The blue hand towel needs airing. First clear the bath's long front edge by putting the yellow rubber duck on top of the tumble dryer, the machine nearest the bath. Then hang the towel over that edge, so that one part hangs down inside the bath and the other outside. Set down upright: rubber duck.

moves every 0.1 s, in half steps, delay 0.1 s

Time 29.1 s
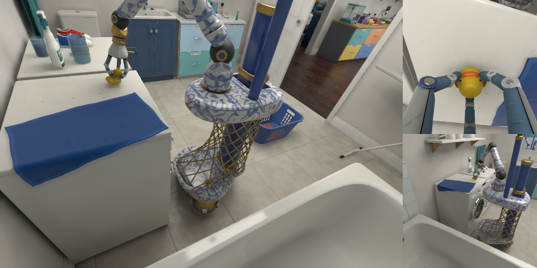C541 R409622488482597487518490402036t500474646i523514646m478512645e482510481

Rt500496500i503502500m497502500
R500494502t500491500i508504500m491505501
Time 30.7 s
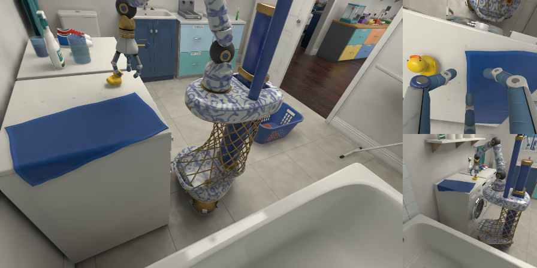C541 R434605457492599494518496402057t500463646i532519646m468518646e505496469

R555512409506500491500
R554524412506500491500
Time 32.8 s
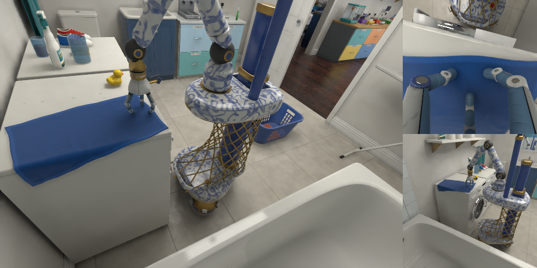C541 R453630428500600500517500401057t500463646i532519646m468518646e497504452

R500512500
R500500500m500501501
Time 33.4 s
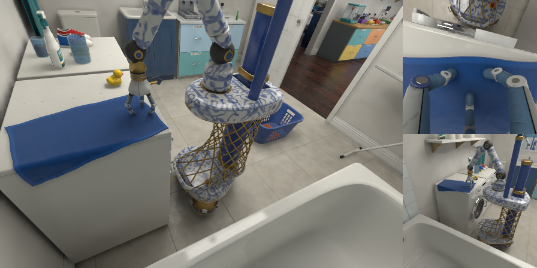C541 R453631428500600500517500401057t500463647i532518646m468518646e496504452

hold
Rt500502500m501500501
Rt500506500i496498500m505498500
hold
R500504500t500506500m505497500
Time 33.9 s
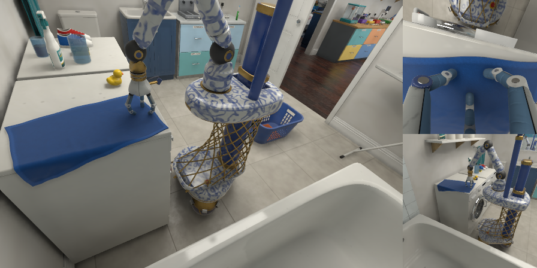C541 R453631428500600500517500401057t500464647i532518646m469518647e496504452

Rt500506500i496498501m505497500
Rt500506500m505497500
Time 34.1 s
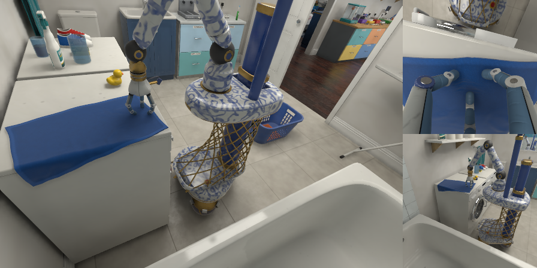C541 R453631428500600500517500401049t500469647i529517646m471517647e496504452

Rt500506500i496498500m505497500
Rt500506500i495497500m505497500
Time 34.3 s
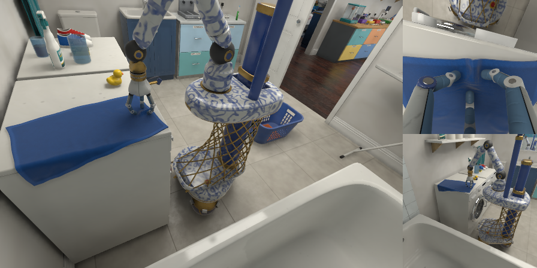C541 R453631427500600500517500401045t500471647i528516647m473516647e496504452

Rt500506500i495497500m505497500
Rt500506500i495497500m505497500
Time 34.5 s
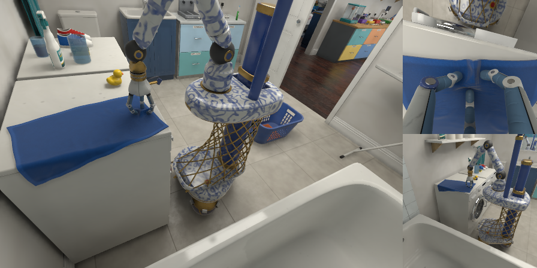C541 R453631427500600500517500402040t500475647i526515647m475514647e496504452

Rt500506500i495497500m505497500
Rt500506500i495497500m505497500
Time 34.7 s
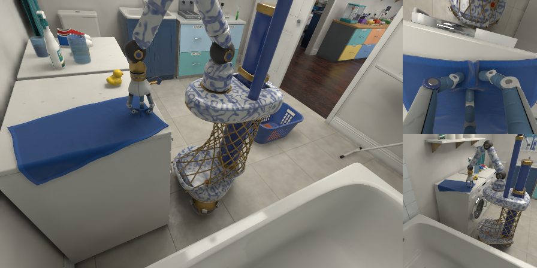C541 R453631427500600500517500402032t500480647i523513647m478513647e496504452

Rt500506500i495497500m505497500
Rt500505500i495497500m505497500
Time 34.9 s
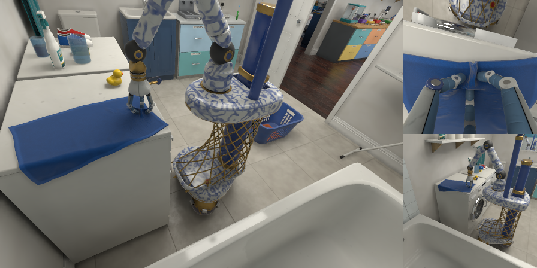C541 R453631427500600500517500402027t500482647i521512647m480512647e496504452

Rt500505500i495497500m505497500
Rt500505500i495497500m505497500
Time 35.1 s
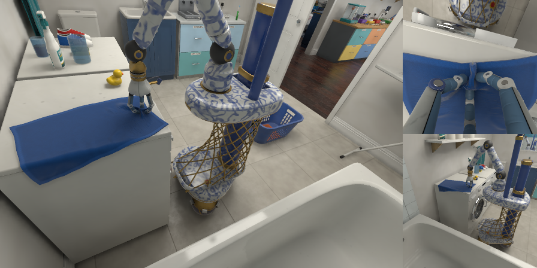C541 R453631427500600500517500402021t500486647i518510647m482510647e496504452

Rt500505500i495497500m505497500
Rt500506500i495497500m505497500
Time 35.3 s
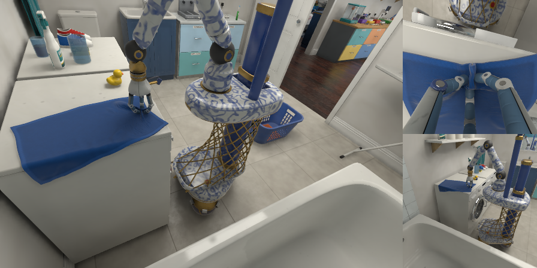C541 R453631427500600500517500402014t500489647i515509647m485508647e496504452

Rt500506500i495497500m505497500
Rt500501499i494497499m506496499
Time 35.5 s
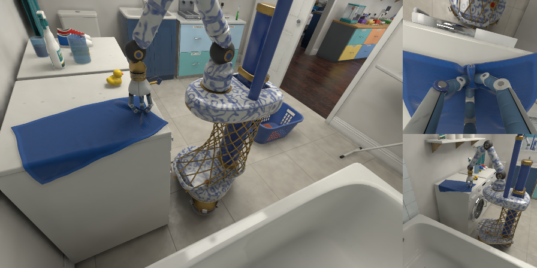C541 R453631428500600500517500402010t500491648i513508647m487508647e496504452

Rt500505497i495496497m506496497
Rt500518489i479487486m521487486
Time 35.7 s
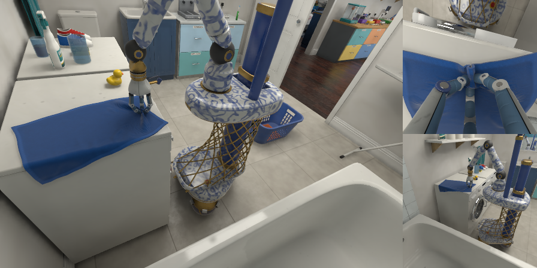C541 R453631428500600500517500402009t500491648i512508648m488507648e496504452

Rt500529481i468481473m533481473
Rt500534475i463478465m538478464
